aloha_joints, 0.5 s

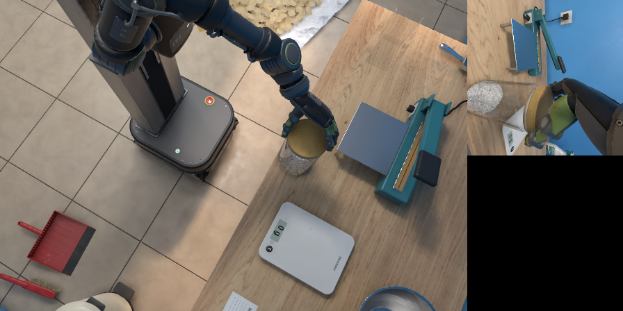R joints 162 -6 21 113 97 34 -122, 533 -91 197, 20 -61 -77, 95 31 0, 83, tips 16 -7 111, 25 106 107, 7 103 114, -11 96 111, -29 94 93. Torso joints 715. Camera 502 -416 981, -13 24 -96, 87 49 1
[2.824, -0.111, 0.368, 1.970, 1.688, 0.595, -2.132, 1.00, 0.016, -0.007, 0.111, 0.025, 0.106, 0.107, 0.007, 0.103, 0.114, -0.011, 0.096, 0.111, -0.029, 0.094, 0.093, 0.715]

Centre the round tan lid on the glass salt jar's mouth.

[2.807, -0.110, 0.375, 1.958, 1.700, 0.602, -2.143, 0.96, 0.016, 0.004, 0.111, 0.025, 0.095, 0.112, 0.007, 0.100, 0.114, -0.011, 0.096, 0.111, -0.028, 0.094, 0.093, 0.715]
